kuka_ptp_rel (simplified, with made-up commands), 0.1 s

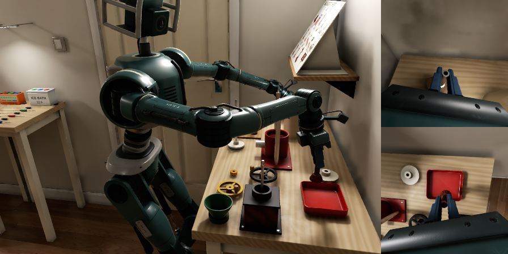R joints 86 28 -85 71 -101 79 -152, 615 -145 155, 24 8 -97, 29 -96 -1, 14. L joints 69 58 -93 41 -18 28 -77, 649 553 77, 83 -17 -53, -20 -98 -1, 14. Torso joints 409. Base. Camera 456 -1024 633, -24 89 -38, 97 24 -6

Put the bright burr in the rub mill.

R: PTP_REL {A1 -1.24, A2 -0.76, A3 -0.13, A4 -1.64, A5 -0.20, A6 -1.78, A7 -1.57}
R: GRIP(0.0)
L: PTP_REL {A1 0.05, A2 0.09, A3 -0.05, A4 0.20, A5 -0.05, A6 -0.10, A7 0.07}
L: GRIP(0.0)
